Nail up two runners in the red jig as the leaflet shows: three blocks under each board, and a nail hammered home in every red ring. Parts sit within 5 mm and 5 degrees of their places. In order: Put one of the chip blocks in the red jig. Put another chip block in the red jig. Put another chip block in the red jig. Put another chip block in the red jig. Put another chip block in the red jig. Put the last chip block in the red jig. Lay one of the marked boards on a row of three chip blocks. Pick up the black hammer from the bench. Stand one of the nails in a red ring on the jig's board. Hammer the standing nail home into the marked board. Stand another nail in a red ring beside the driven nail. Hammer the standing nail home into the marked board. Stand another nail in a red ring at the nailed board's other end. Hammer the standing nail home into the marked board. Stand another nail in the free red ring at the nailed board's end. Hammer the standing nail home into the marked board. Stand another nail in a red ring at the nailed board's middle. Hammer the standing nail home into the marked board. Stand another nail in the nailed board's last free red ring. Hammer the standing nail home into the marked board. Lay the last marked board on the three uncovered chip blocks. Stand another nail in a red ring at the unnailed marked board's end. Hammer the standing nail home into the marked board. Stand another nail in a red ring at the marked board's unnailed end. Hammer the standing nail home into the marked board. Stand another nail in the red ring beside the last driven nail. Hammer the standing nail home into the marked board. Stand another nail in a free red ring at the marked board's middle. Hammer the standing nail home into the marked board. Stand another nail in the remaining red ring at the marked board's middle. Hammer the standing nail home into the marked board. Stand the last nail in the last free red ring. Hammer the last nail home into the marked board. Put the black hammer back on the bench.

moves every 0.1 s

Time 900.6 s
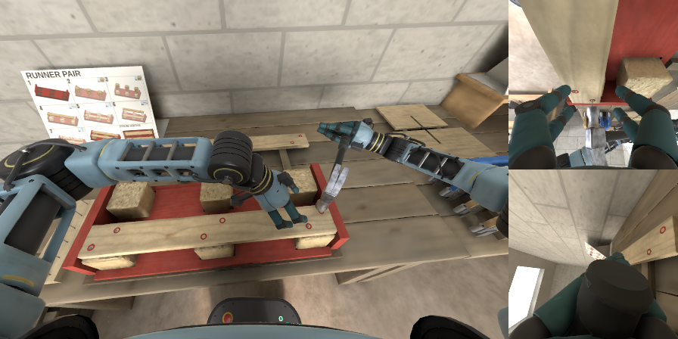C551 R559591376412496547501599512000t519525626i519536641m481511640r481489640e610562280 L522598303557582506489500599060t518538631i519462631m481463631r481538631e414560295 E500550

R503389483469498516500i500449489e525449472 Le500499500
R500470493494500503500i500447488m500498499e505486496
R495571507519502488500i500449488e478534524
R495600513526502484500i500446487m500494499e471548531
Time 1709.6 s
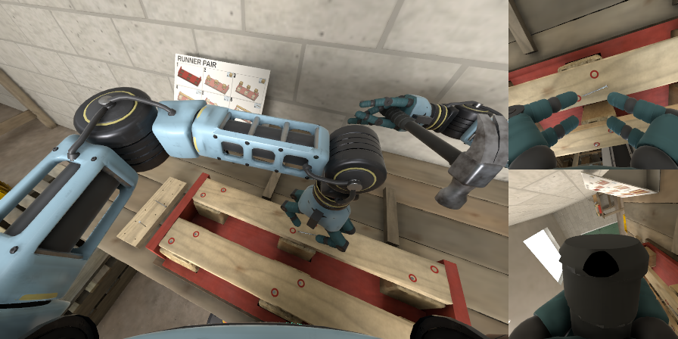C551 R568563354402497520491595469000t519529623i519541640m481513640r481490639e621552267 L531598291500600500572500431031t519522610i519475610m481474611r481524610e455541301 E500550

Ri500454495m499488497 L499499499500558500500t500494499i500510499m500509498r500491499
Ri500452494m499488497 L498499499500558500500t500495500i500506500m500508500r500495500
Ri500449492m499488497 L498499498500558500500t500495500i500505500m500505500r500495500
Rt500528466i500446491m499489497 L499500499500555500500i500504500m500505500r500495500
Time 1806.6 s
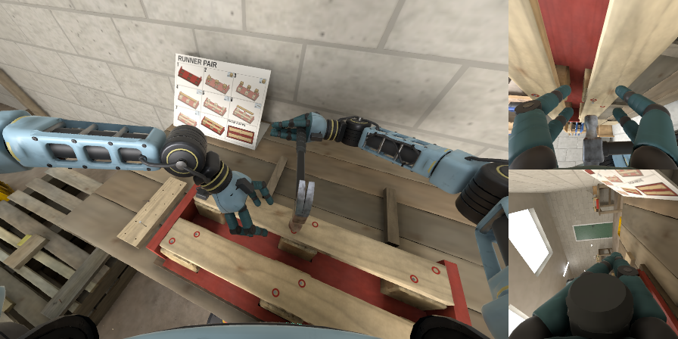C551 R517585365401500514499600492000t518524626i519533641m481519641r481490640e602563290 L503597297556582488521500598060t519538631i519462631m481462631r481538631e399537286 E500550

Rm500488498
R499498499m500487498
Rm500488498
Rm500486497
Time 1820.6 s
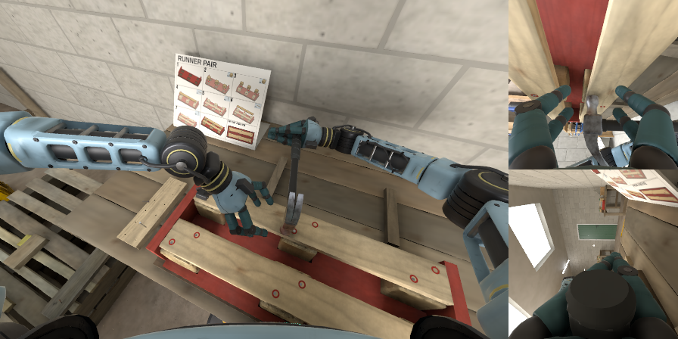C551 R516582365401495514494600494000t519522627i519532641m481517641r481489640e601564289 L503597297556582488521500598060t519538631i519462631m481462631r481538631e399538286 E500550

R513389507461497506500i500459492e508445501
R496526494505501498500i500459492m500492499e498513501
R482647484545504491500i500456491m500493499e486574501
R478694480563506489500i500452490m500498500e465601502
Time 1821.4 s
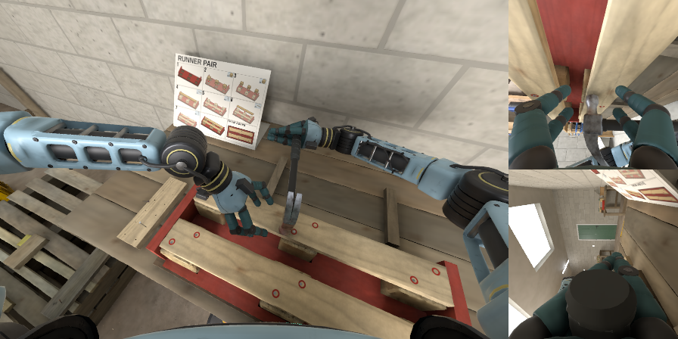C551 R517582365401495514494600494000t519523627i519533641m481521641r481489640e601564289 L503597297556582488521500598060t519538631i519462631m481462631r481538631e399538286 E500550

R513388506461497506500i500455491m500490499e508443502
R496525493505501497500i500453489m500490498e498512502
R482646484546504491500i500450488m500493498e486573501
R477693480564505489500t501532463i500447487m500497499e465601501
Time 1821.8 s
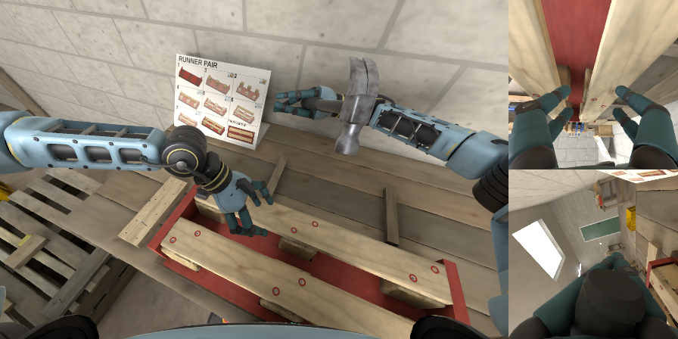C551 R518573366401496513493598482000t519524626i519534641m481510639r481489640e602559290 L503597297556582488521500598060t519538631i519462631m481462631r481538631e399538287 E500550

R487609486537504494500i500444485m500501500e479558500
R501471498490500501500i500442484m500498500e508484499
R516355510453497506500i500441483m500500501e528424500
R523308515438495510500t500532463e518403501
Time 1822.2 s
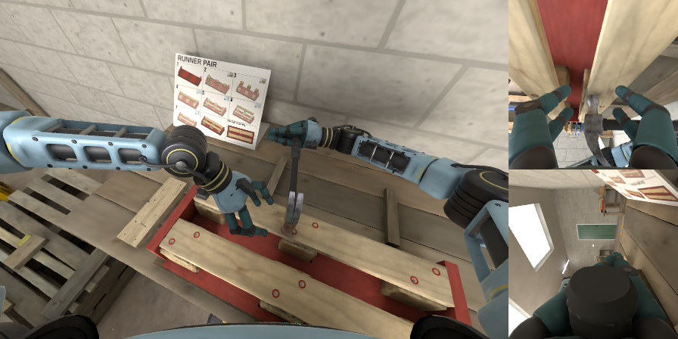C551 R517582365401495514495600494000t519523627i519532641m481519641r481489640e601564289 L503597297556582488521500598060t519538631i519462631m481462631r481538631e399538286 E500550

R512389506461497506500i500459492m500495499e508445501
R496525493506500498500i500460493m500493499e498513500
R482646484546504491500i500457491m500494499e486573501
R478692481564506489500i500453491m500495499e465601502
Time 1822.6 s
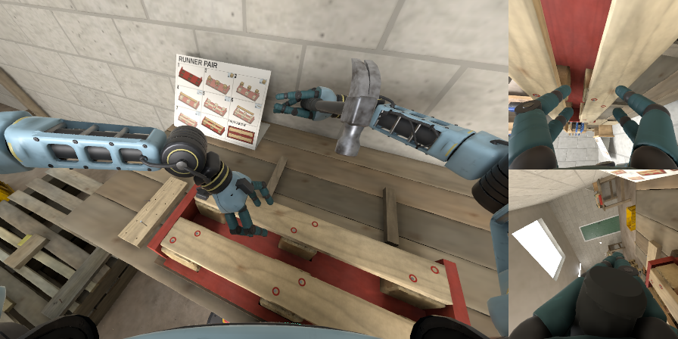C551 R518573366401495513493598482000t519525626i519535641m481512640r481489640e602559291 L503597297556582488521500598060t519538631i519462631m481462631r481538631e399538287 E500550

R487608486537505494500i500449489m500497499e480557500
R501470498490500501500i500447488e508485499
R516355509453496506500i500444486m500498500e528424500
R522307515438495509500i500442484e519403501
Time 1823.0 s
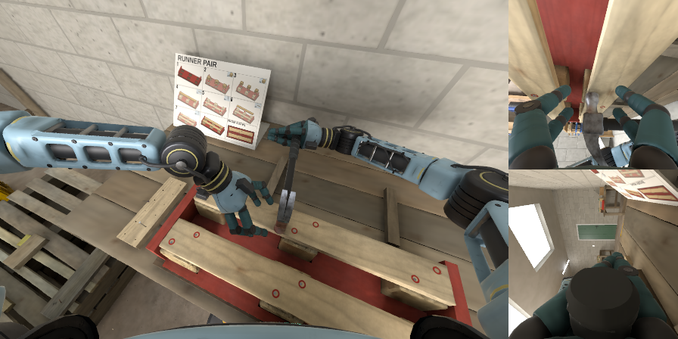C551 R516582365401495514494600494000t519523627i519533641m481520641r481489640e601564289 L503597297556582488521500598060t519538631i519462631m481462631r481538631e399537286 E500550

R513388506461497506500i500455491e508444501
R496525493506501498500t499533463i500453490e498513501
R482646484546504492500i500450488e485574502
R477693480564505489500i500447487e465601502
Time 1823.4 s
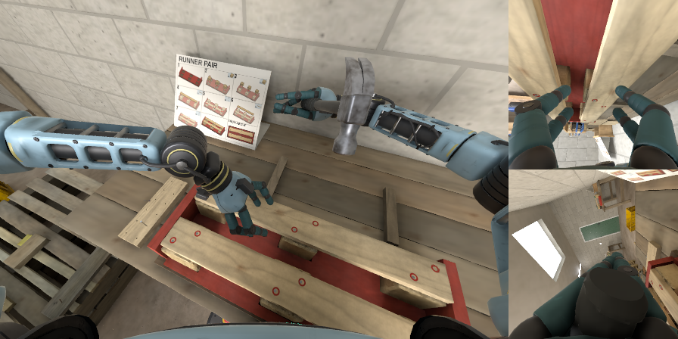C551 R518565367401495513492596473000t519524626i519534641m481511640r481489640e603560291 L503597297556582488521500598060t519538631i519462631m481462631r481538631e399538287 E500550

R487608486537504494500t500532464i500444485m500501500e479558500
R501469498489500501500i500442484m500498500e508483500
R517354510453497506500i500441483m500499500e528425501
R523307516438495510500t500531465m500501500e519404501 Le501501501
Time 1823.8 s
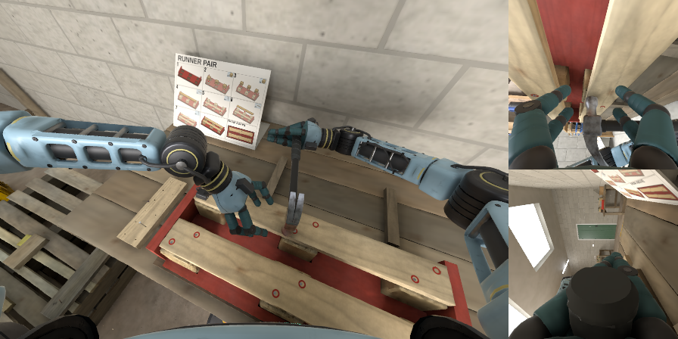C551 R516583364401495514494600494000t519522627i519532641m481523641r481489640e602564289 L503597297556582488521500598060t519538631i519462631m481462631r481538631e399538286 E500550

R513388507461497506500i500443482m500492499e508444501
R496525493506500498500m500491499e497510502
R482645484546504491500t500533463i500442482m500491499e485573502
R477692480564506489500e466602500
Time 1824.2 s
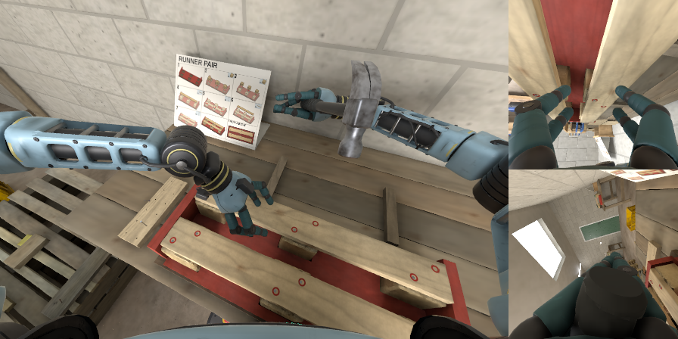C551 R517574366401495513493598482000t519523627i519532641m481513640r481489640e602559290 L503597297556582488521500598060t519538631i519462631m481462631r481538631e399538287 E500550

R487607485537505494500m500497499e481558499
R501472497490500501500m500498500e508485499
R511417505471498501500m500499500e521453501
R511449506478499499500e510468503
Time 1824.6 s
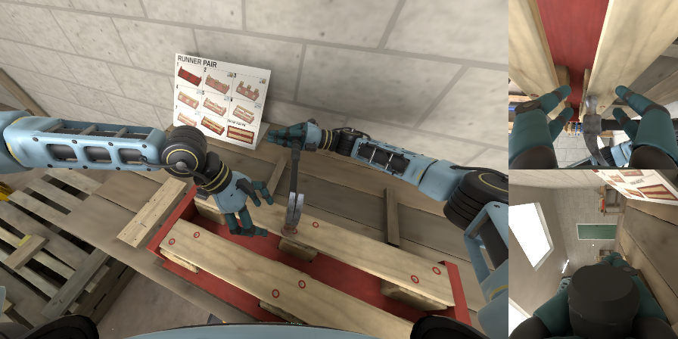C551 R516587364401495514495600498000t519523627i519532641m481520641r481489640e601566289 L503597297556582488521500598060t519538631i519462631m481462631r481538631e399538286 E500550

R506497504488500497500t499533463m500493499e498491505
R503511503m500494499e496500504
Rm500493499e498501502
R499498498
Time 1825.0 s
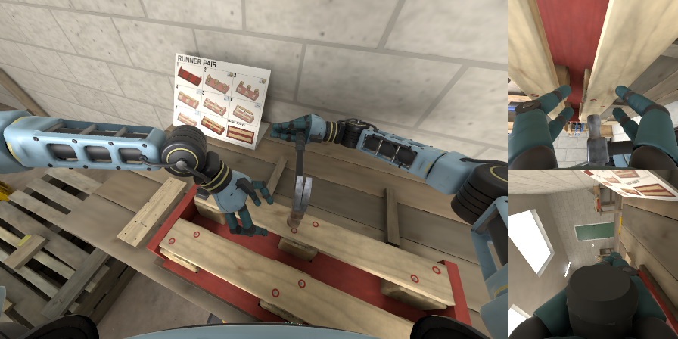C551 R518587365401498514497600491000t518523627i519532641m481519641r481490640e601564289 L503597297556582488521500598060t519538631i519462631m481462631r481538631e399538286 E500550

Rm500490498
Rm500489498
R499487497495500501500m500488497e501493502
R498469495494500503500t500533463m500486497e506488499
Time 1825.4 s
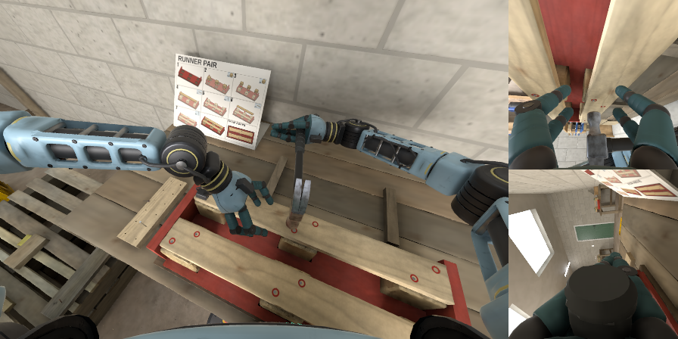C551 R518586365401498514497600492000t518523627i519532641m481515640r481490640e601564289 L503597297556582488521500598060t519538631i519462631m481462631r481538631e399538286 E500550

R503418499478498506500m500485496e510462499
R512364507456496508500m500485496e506433500
R508412504469497505500m500485496e503456502
R495530493506501497500m500488497e497514502
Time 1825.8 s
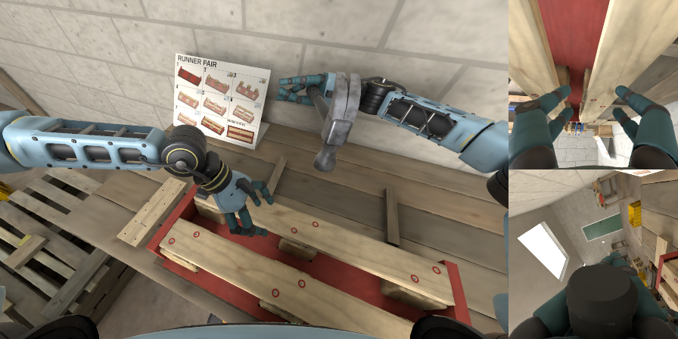C551 R520552366401494512490593464000t518523627i519532641m481506638r481490640e604549289 L503597297556582488521500598060t519538631i519462631m481462631r481538631e399538286 E500550

R482647484544504491500m500492498e485574502
R478694481562506489500m500502501r500501500e466601502
R487609487536504494500m500505502e480557499
R501471498489500501500m500502501e508485499
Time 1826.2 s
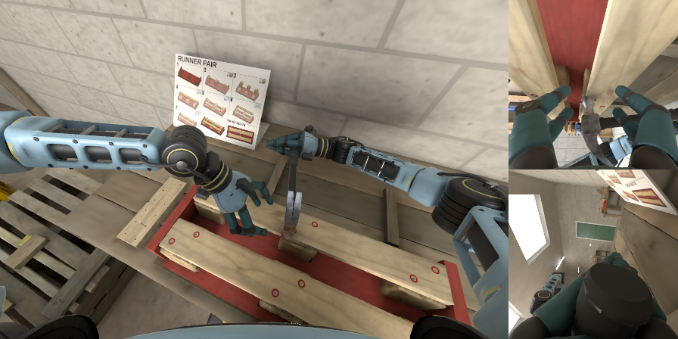C551 R515599362401495514496599513000t518523627i519532641m481504638r481488640e596574289 L503597297556582488521500598060t519538631i519462631m481462631r481538631e398538286 E500550

R516355510453496505500m500506502r500506499e527424500
R523308515438495509500m500504501r500504499e518402501
R513389506461497506500i500452488m500497500e508444501
R496526494506501498500i500449486m500494499e499512499
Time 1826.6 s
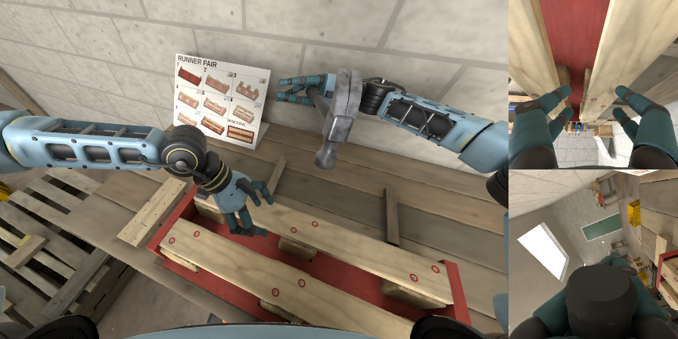C551 R519556366401495513490593466000t518522627i519532641m481517641r481490640e604549289 L503597297556582488521500598060t519538631i519462631m481462631r481538631e399537286 E500550

R482646485546504491500i500447485m500494499e485574503
R478693481564506489500i500444484e466601502
R487608486537504494500i500442482e480558499
R501471497490500501500t501532463e508484499
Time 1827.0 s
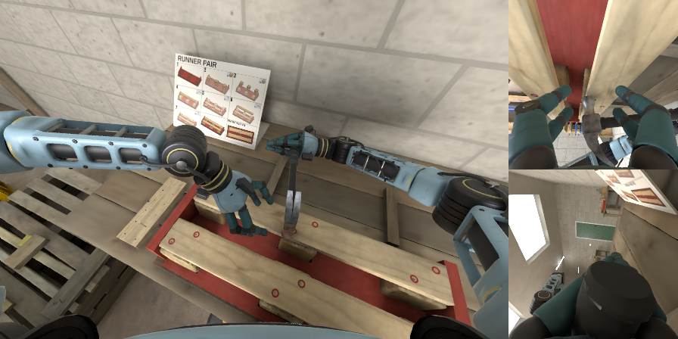C551 R514602362401494514497599514000t518523627i519533641m481512640r481486640e596574288 L503597297556582488521500598060t519538631i519462631m481462631r481538631e398538286 E500550

R516354510453497506500r500502500e527425501
R523307515437495509500i500442482r500503500e519403501 Le501501501
R513390506466497507500t500534462i500459492e508445500
R496525493510500498500i500468496m500490498e498511500
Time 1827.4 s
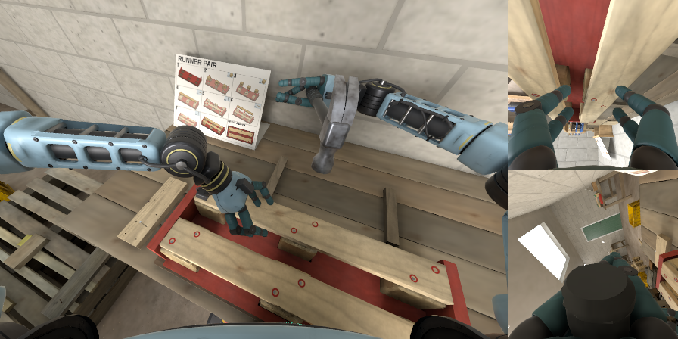C551 R520553366401494513490592463000t519523627i519532641m481515640r481489640e604549289 L503597297556582488521500598060t519538631i519462631m481462631r481538631e399538287 E500550

R482645484549504492500i500464495m500493499e485573502
R478691481564506489500i500459494m500498500r500502499e465602502
R487608486537505494500i500456493r500501500e481557498
R501470498489501501500i500453492m500498500e509484498
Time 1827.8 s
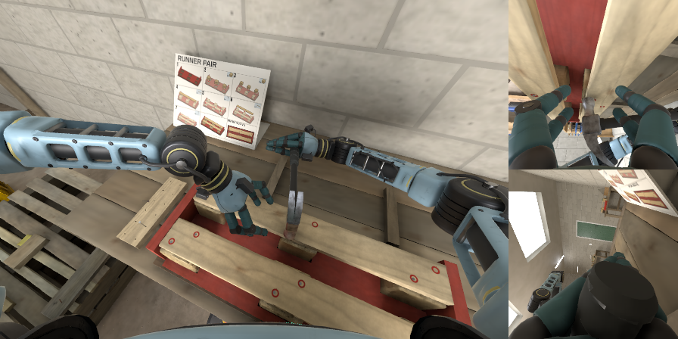C551 R514602361401494514496599517000t519526625i519538641m481511640r481484641e596574288 L503597297556582488521500598060t519538631i519462631m481462631r481538631e398538286 E500550

R516356510455496506500i500448490r500505499e527423500
R523307516440494510500i500446489m500502500r500505499e519404501 Le500500500
R512388506463496506500i500446487m500494499r500501500e508444501
R496525493506501497500i500443485m500492499e499511500
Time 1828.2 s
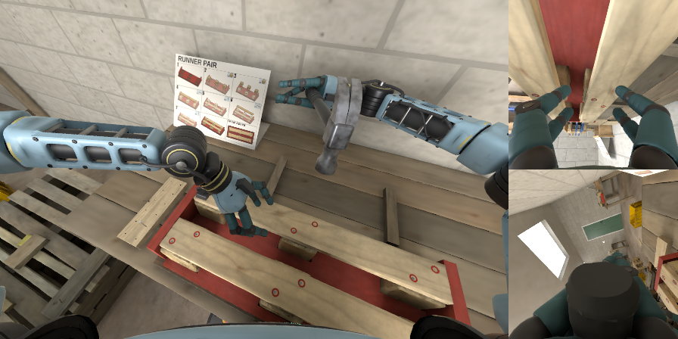C551 R519557366401493512489595469000t519524626i519535641m481520641r481490640e604549289 L503597297556582488521500598060t519538631i519462631m481462631r481538631e399538286 E500550

R482645484546505491500i500441484m500493499e486573501
R478692480564506489500t499531464i500441483m500495499r500499500e466601500
R487607486537505494500i500441482e481558498
R501470498489500501500i500441482r500501500e509483498
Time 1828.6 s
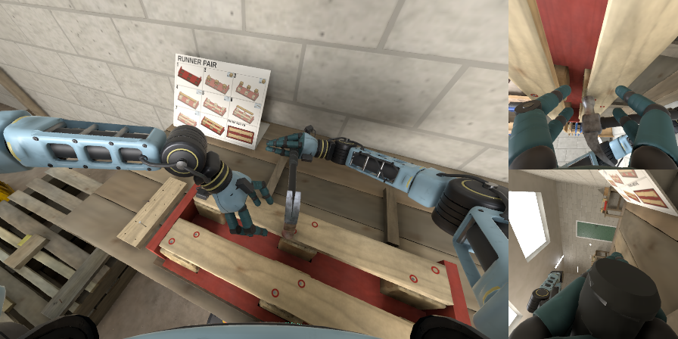C551 R514602361401494514496599517000t519524626i519534641m481512640r481480641e597575288 L503597297556582488521500598060t519538631i519462631m481462631r481538631e399537286 E500550

R516356509455496506500i500440482r500511498e528425499
R523307515440495510500t500532463e520404500 Le500500500
R513388506463496506500i500454490m500491499r500503499e509445499
R496524494506501498500i500463494m500489498e498510501
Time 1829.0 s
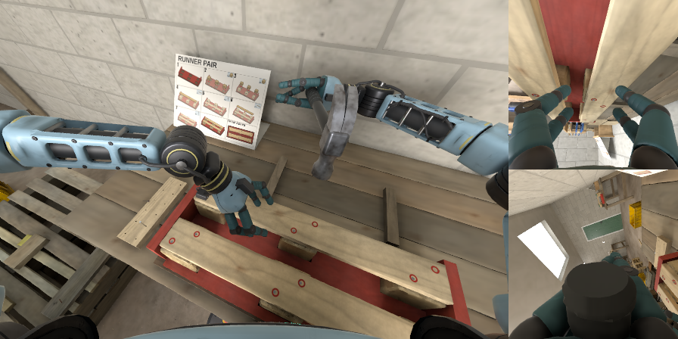C551 R520553366401493512489593465000t519523627i519533641m481516640r481490639e605549289 L503597297556582488521500598060t519538631i519462631m481462631r481538631e399537287 E500550

R482644484546505491500i500459493m500493499e486572502
R478691480564506489500i500455492r500501500e466600501
R487607486537505494500i500451491m500501500r500500501e480558498 Le500504500
R501473498490500501500i500448489e508487497
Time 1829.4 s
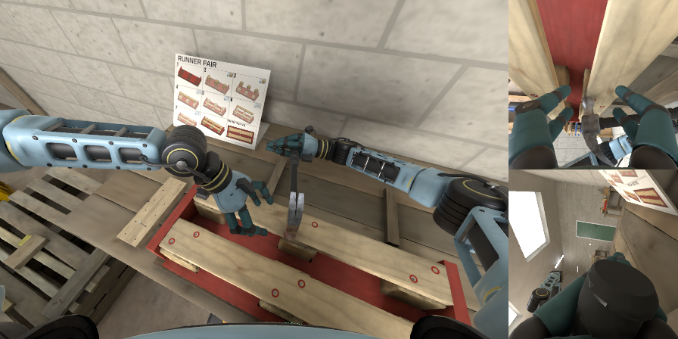C551 R514602361401494514496598517000t519526625i519537641m481510640r481484640e597575288 L503597297556582488521500598060t519538631i519462631m481462631r481538631e399537286 E500550

R511417505472498501500i500445488r500503500e522453499
R512447506479499499500i500442486r500505499e512467501
R507495503i500441484m500498500r500502500e499492503
R502510502496500498500i500440483m500497500e496501503
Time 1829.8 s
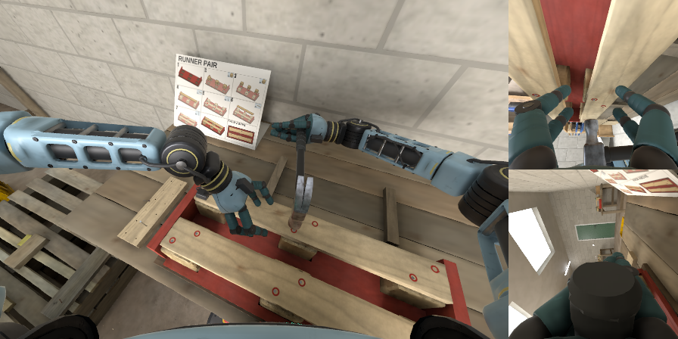C551 R518585364401498514497600493000t519525626i519535641m481516640r481489640e602564289 L503597297556582488521500598060t519538631i519462631m481462631r481538631e399538287 E500550

R500504501i500440483m500496500e497499503
Ri500440482m500492499e499497502
R500497497495500499500m500488498r500499500
R500497497493500499500m500486498
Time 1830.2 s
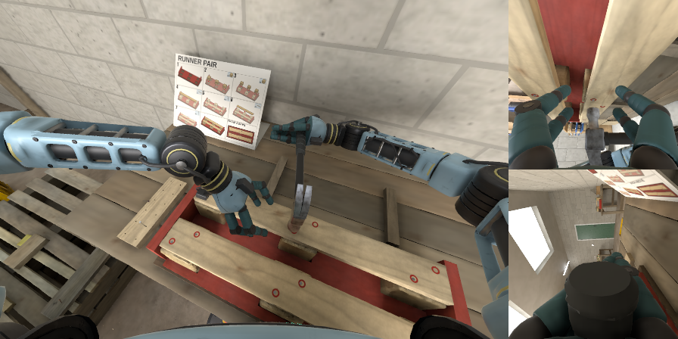C551 R518586364401497514497600495000t519524626i519534641m481519641r481489640e602564289 L503597297556582488521500598060t519538631i519462631m481462631r481538631e399538286 E500550

R499498498492500499500m500487498
Rm500488498
R499499499493500499500m500487498
Rm500486497
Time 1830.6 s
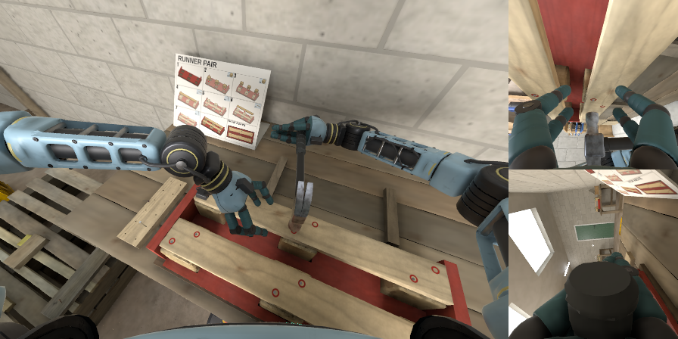C551 R518586364401498514497600492000t519524626i519534641m481516641r481489640e602564289 L503597297556582488521500598060t519538631i519462631m481462631r481538631e399538286 E500550

Rm500485497
R499497498m500484496
R497486499495500500500m500485496
R495468499493500503500m500485496
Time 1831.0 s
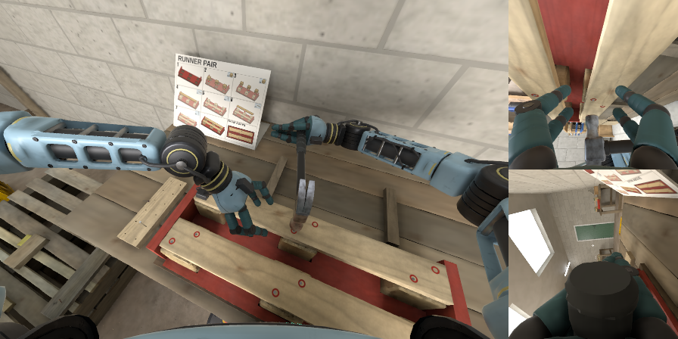C551 R517586364401498514497600492000t519524626i519534641m481510639r481489640e602563289 L503597297556582488521500598060t519538631i519462631m481462631r481538631e399538286 E500550

R500418505477498506500m500486496
R509364511455496509500m500486496e501437504
R507413507468497505500e501457503
R495531493506501497500e498514500
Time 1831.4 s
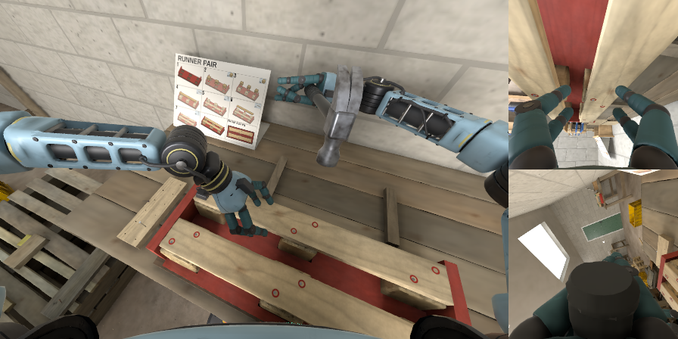C551 R519552367401494512490592463000t519524626i519534641m481504638r481488640e604549289 L503597297556582488521500598060t519538631i519462631m481462631r481538631e399538286 E500550

R483648483544504491500e486574501
R478695480563506489500m500503501r500501500e466602501
R487610486536504493500m500508502r500501500e480558500
R502470498488500501500m500504501r500501500e508483500
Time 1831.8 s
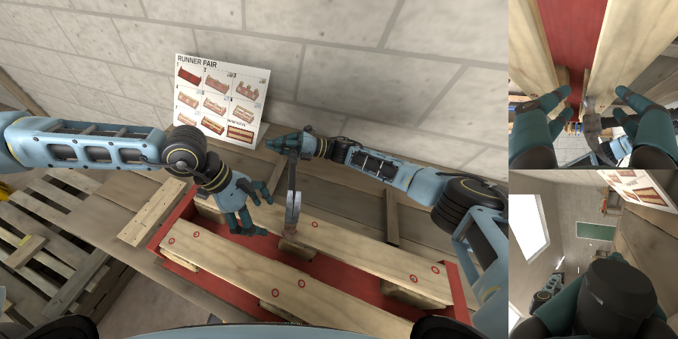C551 R513602362401494514496599514000t519524626i519534641m481504638r481483641e596575289 L503597297556582488521500598060t519538631i519462631m481462631r481538631e398538286 E500550

R516355510452497505500m500507502e528422500
R522308515437496509500r500505499e518401502
R512389507461497506500i500458492m500497500r500502500e508445500
R496526494505500498500i500459492r500502499e497514501
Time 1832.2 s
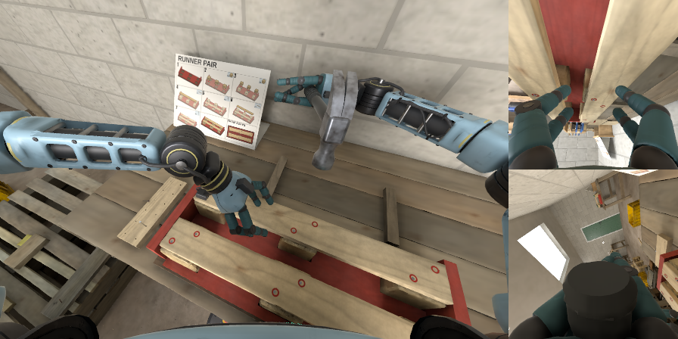C551 R519553367401495513490592461000t519523627i519533641m481516641r481488640e604549289 L503597297556582488521500598060t519538631i519462631m481462631r481538631e399538287 E500550

R483646484546504492500i500456491m500493499e486576501
R478693480564505489500i500451490m500495499e466601500
R487608485537504493500i500448489m500497499r500501500e481557498
R502470497489500501500i500446487m500496499e508484500
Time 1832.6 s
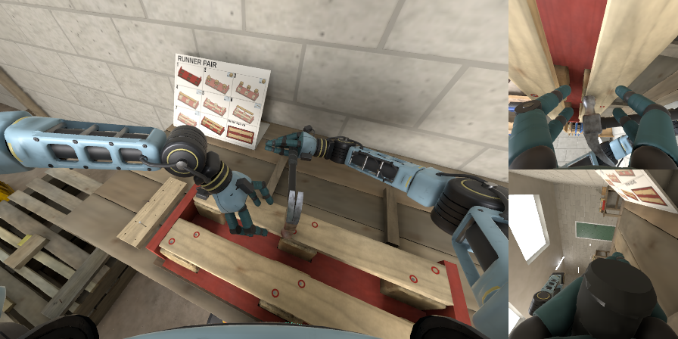C551 R513603361401495514497599514000t519525626i519536641m481511640r481487640e596575288 L503597297556582488521500598060t519538631i519462631m481462631r481538631e398538286 E500550

R516354510452497506500i500443486r500500501e528423500
R522308515437495510500i500441484r500502500e519402502 Le500500500
R512389507461497506500i500455491m500490499e508444501
R496525494505501497500i500452490m500489499e499511500
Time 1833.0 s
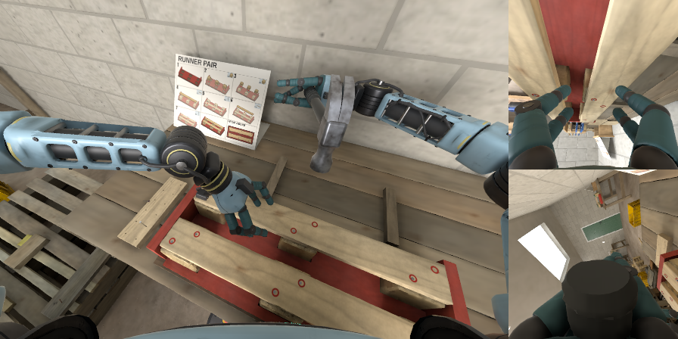C551 R519553366401495513490592461000t519524627i519534641m481515640r481489640e604549289 L503597297556582488521500598060t519538631i519462631m481462631r481538631e399538287 E500550

R483645484545504491500i500449488r500500499e486574501
R478692479564505489500i500446487m500498500e466601502
R488608485537504494500i500444485m500501500r500501500e480557500
R502470498489500501500i500442484e508484499
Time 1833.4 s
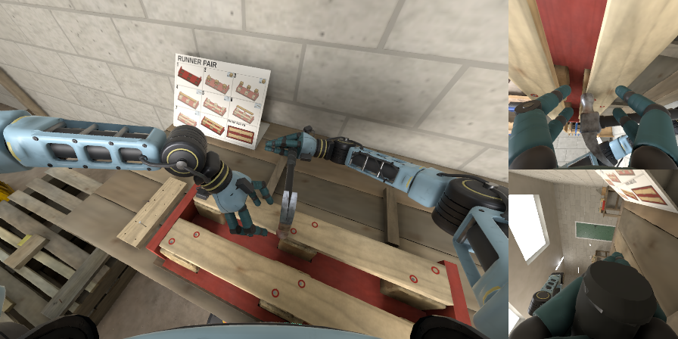C551 R513602361401495514497599515000t519524626i519535641m481512640r481487640e597575288 L503597297556582488521500598060t519538631i519462631m481462631r481538631e399537286 E500550

R516354511452496506500i500441483r500502500e526424501
R522307516437495510500i500441483m500497499r500503499e518403502 Le500500500
R512388507461497506500i500461493m500489498e508443501
R496525493505501498500i500462494m500490498e498510502
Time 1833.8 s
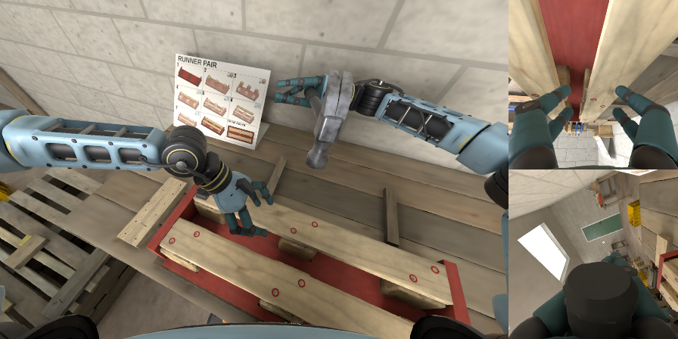C551 R518557366401494513490593465000t519523627i519533641m481517641r481489640e604549289 L503597297556582488521500598060t519538631i519462631m481462631r481538631e399537286 E500550

R482645483545504491500i500458492m500494499e485573501 Le501504500
R478693479563505489500i500454492m500498500r500501500e466601502
R488608485537503494500i500450490e479559500
R502473498491500501500i500448489m500499500r500500501e507485500
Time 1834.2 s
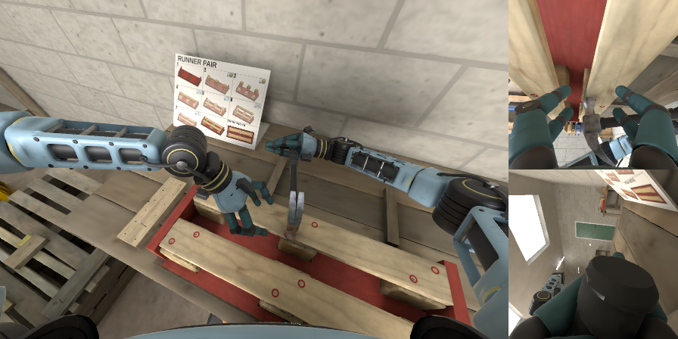C551 R513603361401495514497599514000t519525625i519536641m481510640r481488640e596575288 L503597297556582488521500598060t519538631i519462631m481462631r481538631e398538286 E500550

R512415505470499501500i500445487e522452501
R514448505477499499500i500442485e512467502
R508495502488500497500i500441484m500495499e501492502
R504511502i500440483m500494499r500499500e497501503
